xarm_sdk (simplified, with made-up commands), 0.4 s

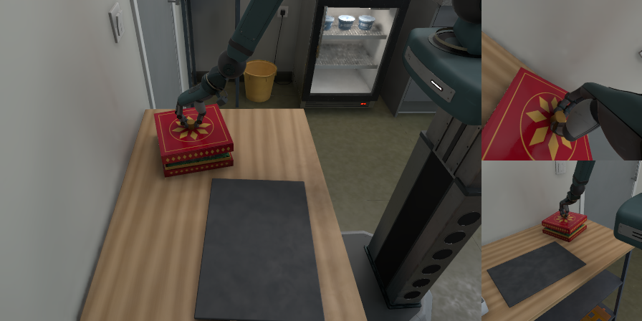R 681 -162 948, 3 -5 -100, 97 -23 4, 14, tips 15 33 123, 24 62 125, 6 62 124. Base. Camera 604 692 1564, -6 -74 -67, -100 7 2
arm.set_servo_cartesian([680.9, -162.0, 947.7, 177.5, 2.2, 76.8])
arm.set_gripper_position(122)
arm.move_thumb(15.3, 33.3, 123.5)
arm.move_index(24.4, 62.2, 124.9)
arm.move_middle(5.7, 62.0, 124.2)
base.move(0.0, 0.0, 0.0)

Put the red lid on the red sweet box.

arm.set_servo_cartesian([678.7, -161.2, 933.6, 176.9, 1.3, 75.7])
arm.set_gripper_position(0)
arm.move_thumb(16.4, 43.0, 120.6)
arm.move_index(23.2, 56.0, 123.0)
arm.move_middle(5.6, 57.8, 122.4)
base.move(-0.1, 0.0, 0.0)
